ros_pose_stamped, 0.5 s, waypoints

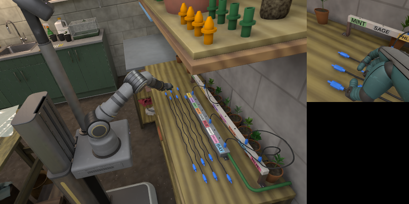R 470 441 66, 0 53 -85, 100 0 0, 11, tips 14 23 90, 15 56 91, 5 36 62. Base. Camera 288 -665 814, 5 80 -60, 98 -16 -13
pose: {position: {x: 0.4701, y: 0.4411, z: 0.0662}, orientation: {x: -0.679, y: -0.680, z: -0.194, w: 0.196}}
gripper: {position: 0.0108}
thumb: {thumb_x: 0.0142, thumb_y: 0.0230, thumb_z: 0.0900}
index: {index_x: 0.0147, index_y: 0.0564, index_z: 0.0911}
middle: {middle_x: 0.0048, middle_y: 0.0365, middle_z: 0.0625}
base: {forward: 0.0000, left: 0.0000, turn_left: 0.000}

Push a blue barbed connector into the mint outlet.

pose: {position: {x: 0.4688, y: 0.4740, z: -0.0001}, orientation: {x: -0.682, y: -0.677, z: -0.196, w: 0.195}}
gripper: {position: 0.0109}
thumb: {thumb_x: 0.0141, thumb_y: 0.0229, thumb_z: 0.0900}
index: {index_x: 0.0147, index_y: 0.0564, index_z: 0.0910}
middle: {middle_x: 0.0048, middle_y: 0.0366, middle_z: 0.0627}
